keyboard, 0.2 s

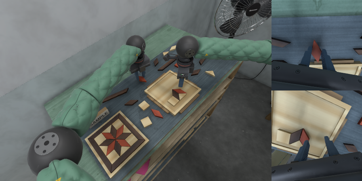R 158 595 494, 0 100 -1, 25 1 97, 45. L -52 604 558, 0 100 0, 89 0 45, 28. Camera 668, -10 79 60, 99 13 0

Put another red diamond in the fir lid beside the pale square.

R> d12 f1 w46 e8 L> d3 r4 s3 e2 x9
